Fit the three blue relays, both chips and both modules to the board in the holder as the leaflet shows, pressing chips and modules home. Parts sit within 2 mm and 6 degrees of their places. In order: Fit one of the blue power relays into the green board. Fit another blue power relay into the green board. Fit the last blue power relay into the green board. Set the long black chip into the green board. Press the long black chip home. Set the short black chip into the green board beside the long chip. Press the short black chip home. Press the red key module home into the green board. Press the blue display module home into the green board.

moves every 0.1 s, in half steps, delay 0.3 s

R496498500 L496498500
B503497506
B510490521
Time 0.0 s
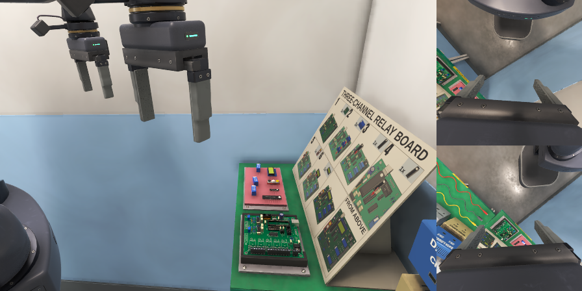C525 R482534332500600500428500569110e413477296 L423540411500600500428500569110e345477412

B519481539
B526474553
B528472558
R502500500 B525475553
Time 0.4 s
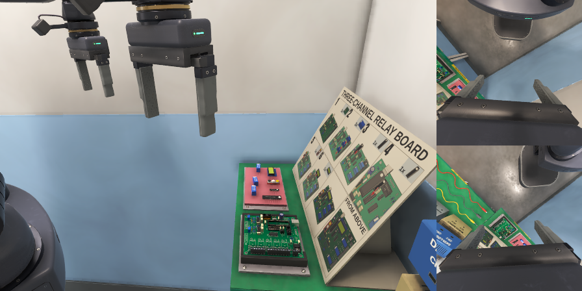C525 R485534336500600500425500567110e416477298 L423539413500600500425500567110e345477412

B518482538
B509490520
hold
L494498496
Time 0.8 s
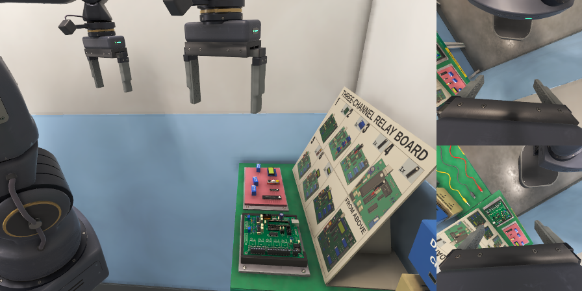C525 R502534358499600500416500554110e438477308 L428540424499600500416500554110e350477411

hold
hold
hold
hold
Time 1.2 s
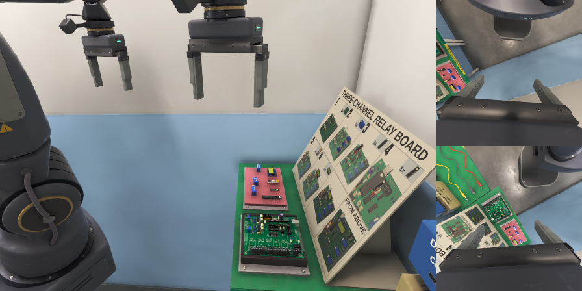C525 R502534360500600500415500553110e442477311 L428539425500600500415500553110e351476410

hold
R500488508500500500460
R508480522500498500460
R517482544500496500460
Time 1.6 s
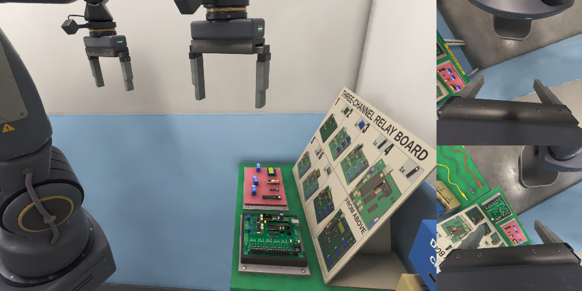C525 R503534360500600500415500553110e442477311 L428540425500600500415500553110e351477410

R525490563500494500460
R532496579500492500460
R538498593500490498460
R540500599500490498460
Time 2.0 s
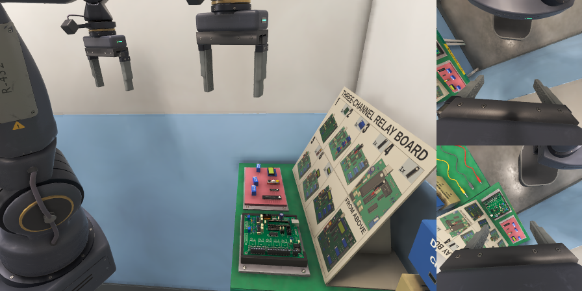C525 R506531367499600500414500551083e446477314 L428540425500600500415500553110e351477410

R540502599502488500462
R538520589502486500500
R532546579500484498500
R519576550500484498500
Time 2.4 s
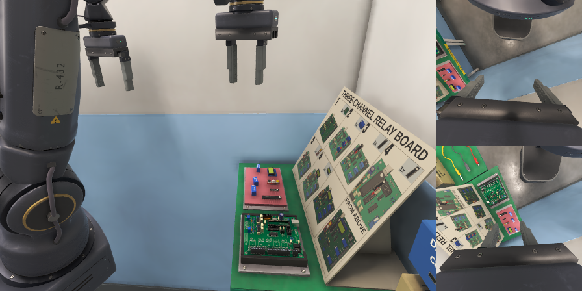C525 R514531386500600499411500545039e459479328 L428540425500600500415500553110e351477410

R508596522502484498500
R500604502502484500500
R498608498500482500500
R498608500500484500500
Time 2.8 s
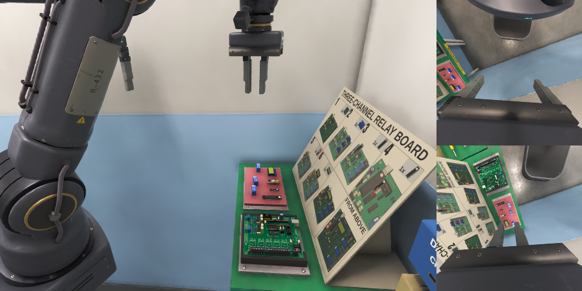C525 R521543400500600499406500535022e469485341 L428540425500600500415500553110e351476410

R498610500502484498500
R496610498502486498500
R496608498500488500500
R498606498500490500500
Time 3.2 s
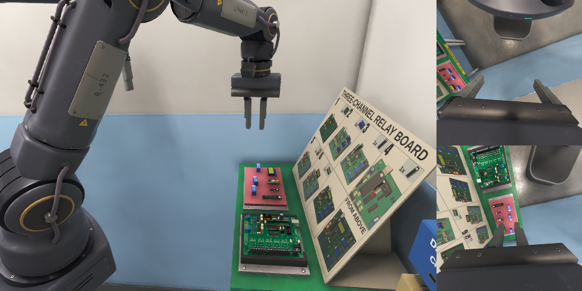C525 R521566401500600500403500523022e472487342 L428540425500600500415500553110e351476410

R498602500500490500500
R498592500500490500500
R498576500
R498558498502496498500
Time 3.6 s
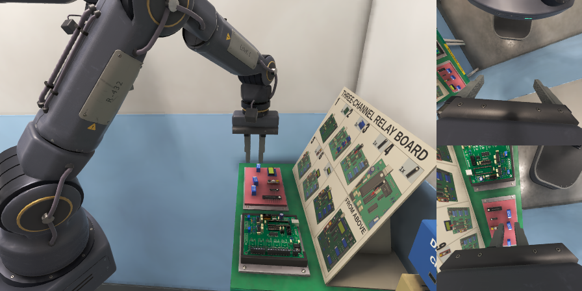C525 R521586400500600500401500516022e478491346 L428540425500600500415500553110e351476410

R496540498
R498518498
R498506500
hold
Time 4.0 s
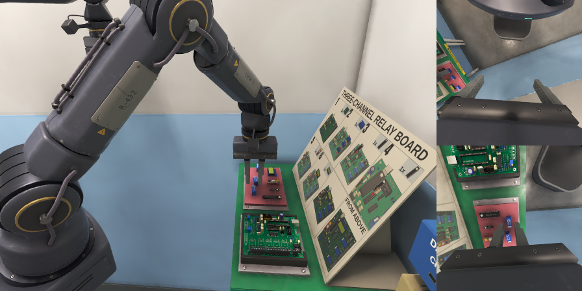C525 R521604400500600500401500510022e483497350 L428540425500600500415500553110e351476410

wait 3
R496496500
R496494500
hold
hold
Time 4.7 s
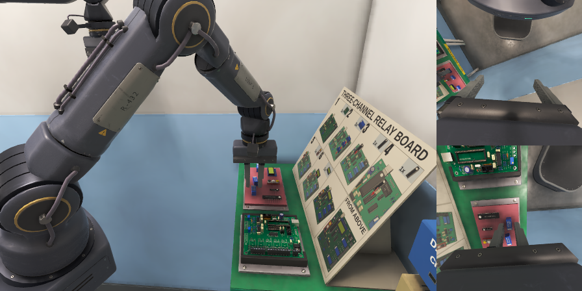C525 R521606400500600500401500510022e484498351 L428540425500600500415500553110e351476410

hold
R498506500498498500500
R498514500
R498516500
R498512498
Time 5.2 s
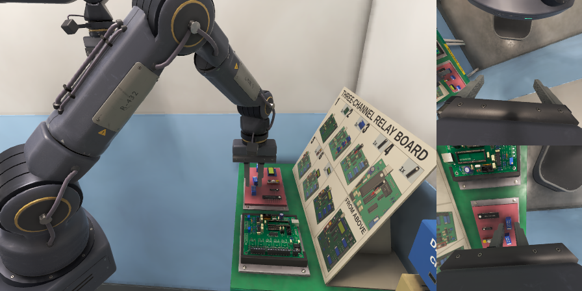C525 R520606400500600500401500510022e484498351 L428540425500600500415500553110e351476410

R498508498
R498504498
R498502500
hold
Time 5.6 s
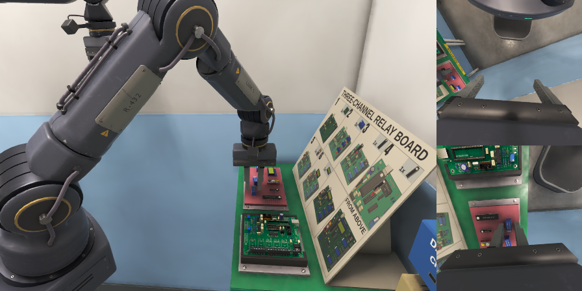C525 R521609401500600500400500509022e485500352 L428540425500600500415500553110e351476410

hold
R498496500500500500487
hold
hold
hold
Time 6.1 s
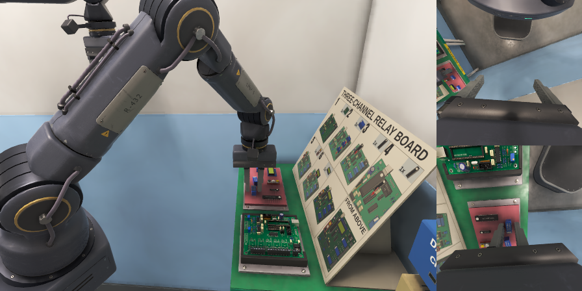C525 R521610401500600499400500509022e485500353 L428540425500600500415500553110e351476410

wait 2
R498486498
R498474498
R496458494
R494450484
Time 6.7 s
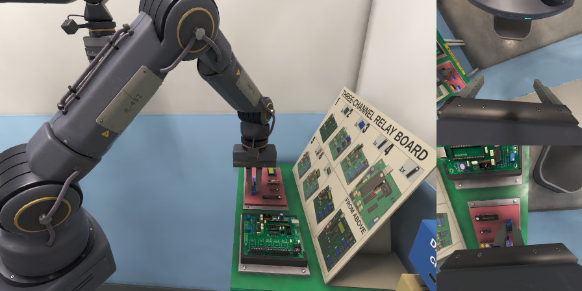C525 R521610401500600499400500509012e485500353 L428540425500600500415500553110e351476410

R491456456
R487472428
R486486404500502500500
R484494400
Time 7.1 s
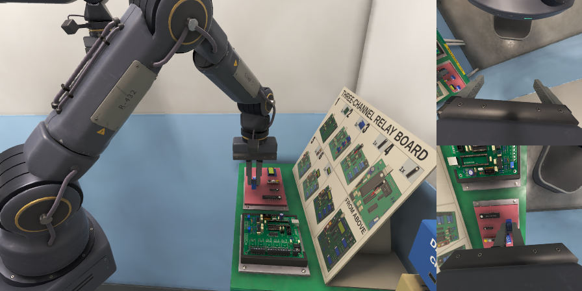C525 R520602399500600499400500509012e482496349 L428540425500600500415500553110e351476410

R484498396
R482498396
R484498400500502500500
R484498402
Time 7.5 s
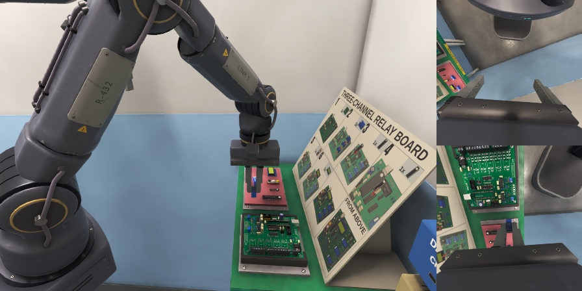C525 R518599382500600500401500510012e477490338 L428540425500600500415500553110e351476410

R486504416
R487510432
R491520456
R494524476
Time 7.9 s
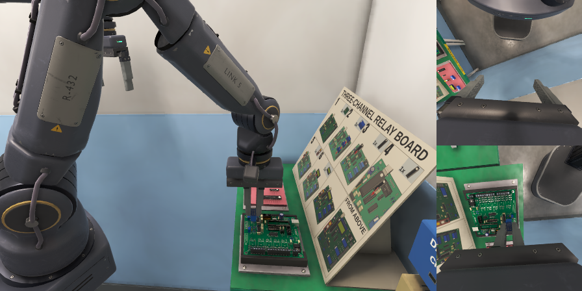C525 R515599360500600500401500511012e470485328 L428540425500600500415500553110e351477410

R498518494
R498504498
hold
hold
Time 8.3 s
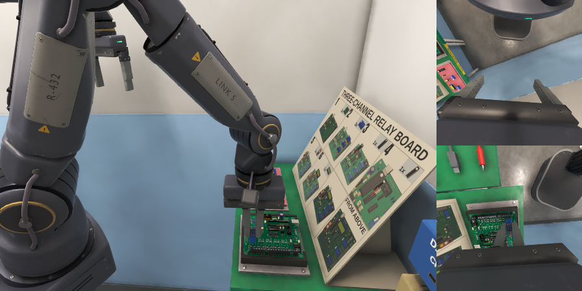C525 R514603350500600500401500511012e469485325 L428540425500600500415500553110e351477410

R498504502
R498510502
R498510502
R496506500
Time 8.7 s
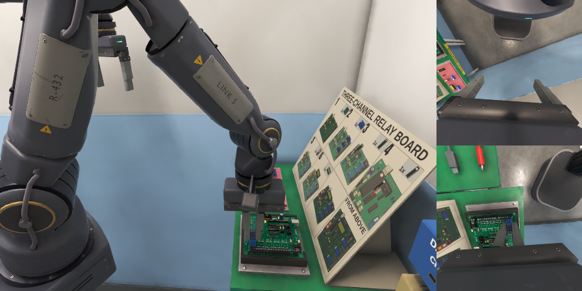C525 R514604350500600500401500511012e469485326 L428540425500600500415500553110e351477410

R496504500
hold
R498500500
R498500498
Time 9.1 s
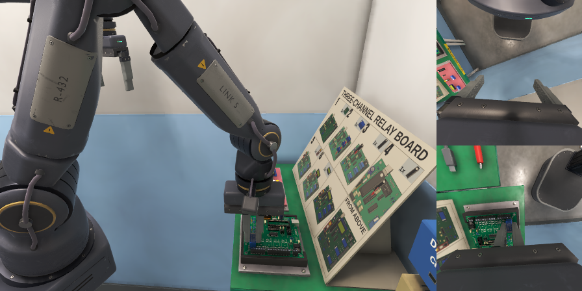C525 R514606350500600500401500511012e471486326 L428540425500600500415500553110e351477410

R498502498
R498502500
R498502500
R498502500
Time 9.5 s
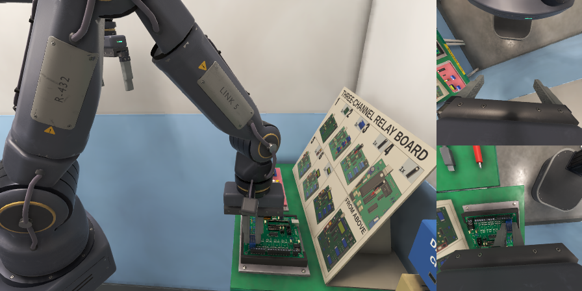C525 R513606350500600500401500511012e471486326 L428540425500600500415500553110e351477410

hold
hold
R498500498500500500507
R498498498
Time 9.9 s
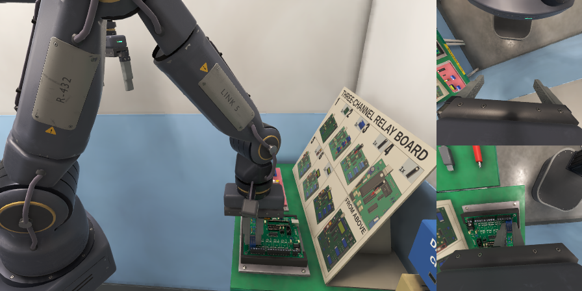C525 R514607350500600500401500511012e472486327 L428540425500600500415500553110e351477410

hold
hold
R496498500
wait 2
R498498500
hold
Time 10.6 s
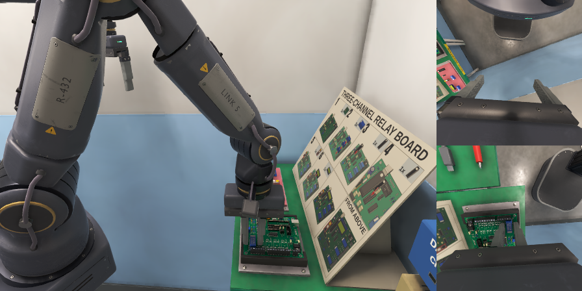C525 R514607350500600500401500511019e472486327 L428540425500600500415500553110e351477410

hold
R498486500
R498474502500500500504
R500464512
R501462528500498500500
R507470554
R510484576500496500500
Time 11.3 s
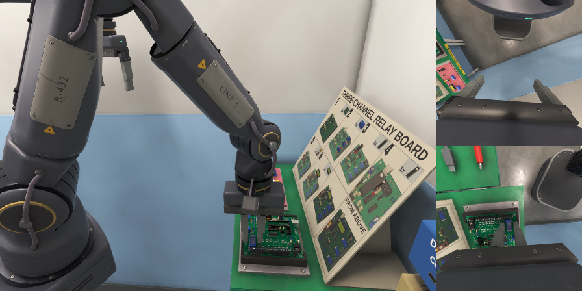C525 R513606350500600500401500511019e470485326 L428540425500600500415500553110e351477410

R514494594500494500500
R514498602500492498500
R514498604500492498500e537526543
R514498602502492500500
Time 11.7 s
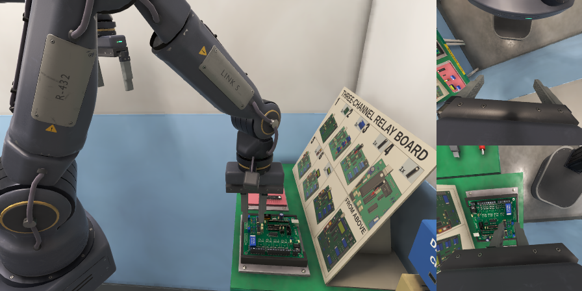C525 R515599361500600500400500509023e470485328 L428540425500600500415500553110e351477410

R514498602502492500500
R514498602500492500500
R514498600500492500500
R514502596
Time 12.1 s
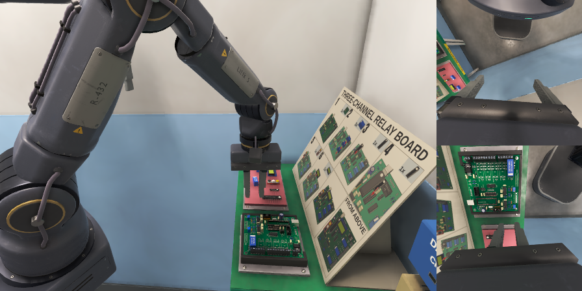C525 R519599382500600500400500504023e478490338 L428540425500600500415500553110e351477410

R510512580502496498500
R507524562500496498500
R503530536
R500530514
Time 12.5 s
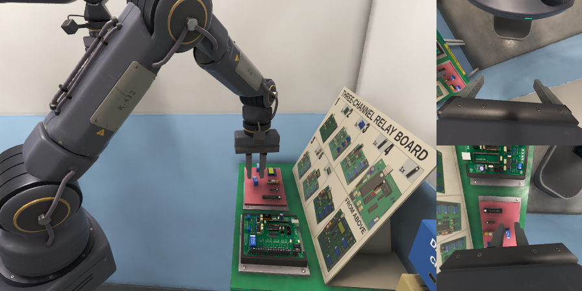C525 R522599403499600500400499499023e484498350 L428540425500600500415500553110e351477410

R500518500
R498506498
hold
hold
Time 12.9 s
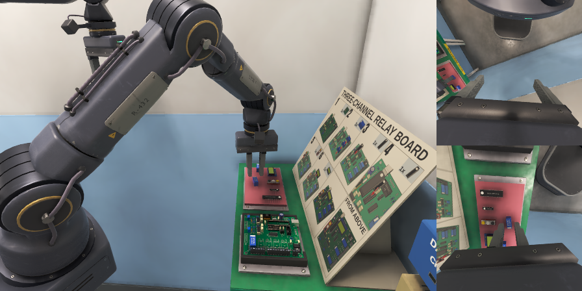C525 R523604412500600499400500497023e487503358 L428540425500600500415500553110e351477410

R498504500502498500500
R498510500
R498514500
R498512500500498500500
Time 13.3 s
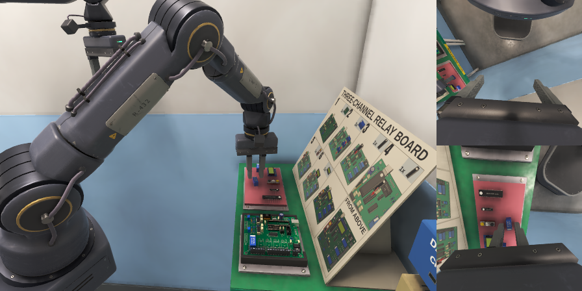C525 R523606412500600500400500497023e487504358 L428540425500600500415500553110e351477410

R498508500
hold
R498500498
R498498498500500500487
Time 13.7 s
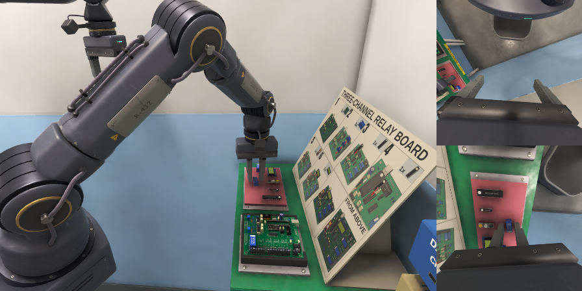C525 R523609412500600500400500496023e488505358 L428540425500600500415500553110e351477410

hold
hold
hold
hold
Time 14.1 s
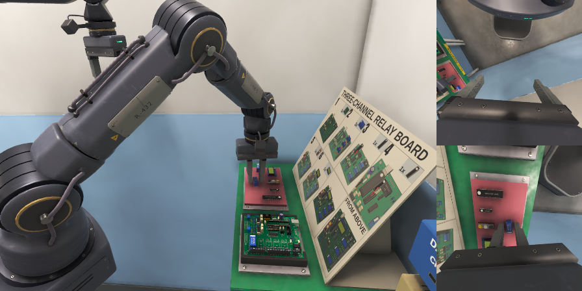C525 R524610412500600500400500495023e488506358 L428540425500600500415500553110e351477410

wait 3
R498486500
R498474498
R496458494
R496452482500502500500
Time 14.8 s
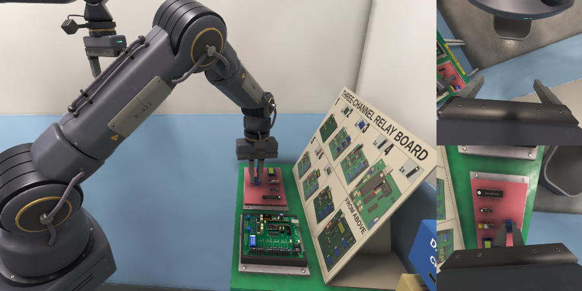C525 R524610412500600500400500495012e488506358 L428540425500600500415500553110e351477410

R497456454500504500500
R496470424500506500500
R496484404500506500500
R496494396500508500500
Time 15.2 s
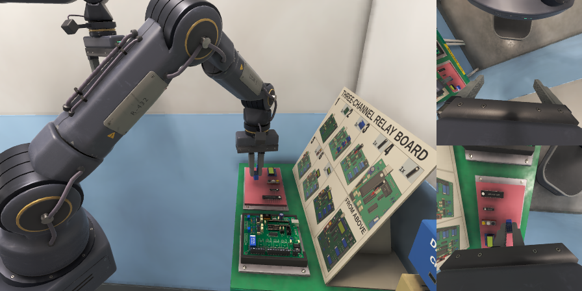C525 R523603411500600500400500496012e486502355 L428540425500600500415500553110e351477410

R496500394500508500500
R496498394500508500500
R496498392498508500500
R494498392498508500500
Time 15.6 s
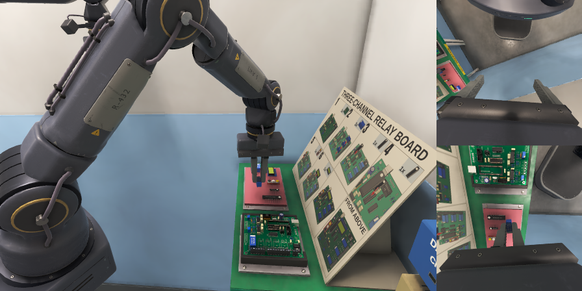C525 R523599392500600501400500501012e482494343 L428540425500600500415500553110e351477410

R494498398500508500500
R496500402500508500500
R496506414
R495512430500502500500
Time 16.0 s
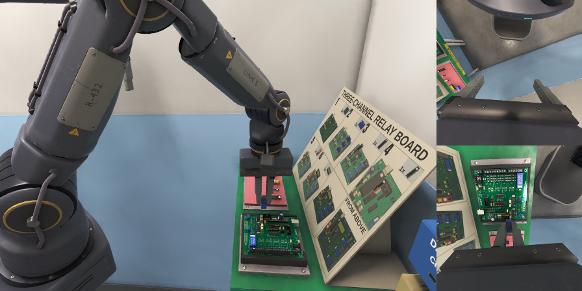C525 R523599370500600500400500506012e476489332 L428540425500600500415500553110e351477410

R497518456500502500500
R498524478
R498518492
hold
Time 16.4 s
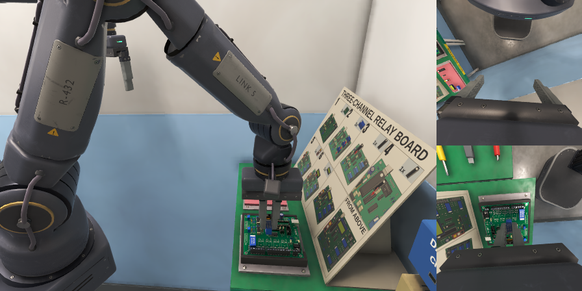C525 R522600352500600501401500510012e472487326 L428540425500600500415500553110e351477410

hold
hold
R498502500
R498506500498500498500
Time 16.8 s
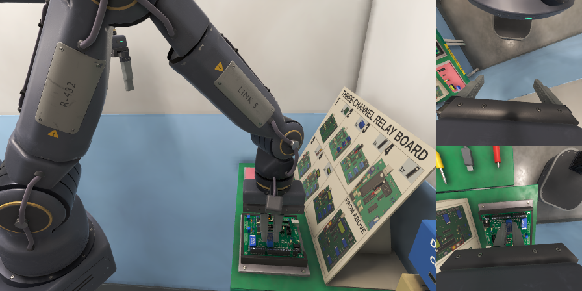C525 R522604349500600501401500511012e474488326 L428540425500600500415500553110e351477410

R496508498
R496506500
hold
R498502498
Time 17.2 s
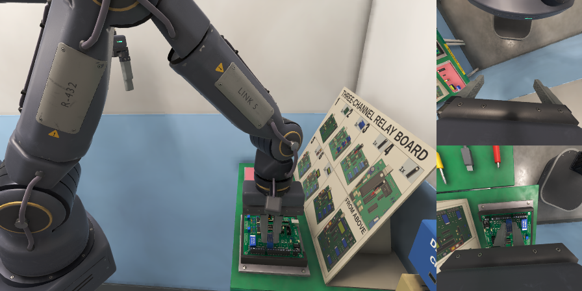C525 R522605349500600500401500511012e474488326 L428540425500600500415500553110e351477410

hold
R498502500
hold
R498502500
